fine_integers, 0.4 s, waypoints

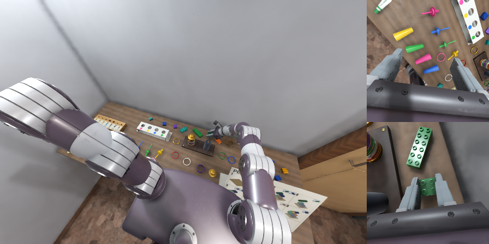R 570 3 41, 7 64 -77, 99 -10 1, 30. L 140 527 324, 29 1 -96, 71 -68 20, 94. Base. Camera 12 27 908, 56 20 -80, 34 -94 0
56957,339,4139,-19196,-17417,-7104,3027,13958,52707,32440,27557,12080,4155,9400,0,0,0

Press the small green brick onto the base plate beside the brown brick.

51415,4664,18252,-19105,-17390,-6982,0,13904,52710,32440,27552,12080,4153,9400,-11,3,-1
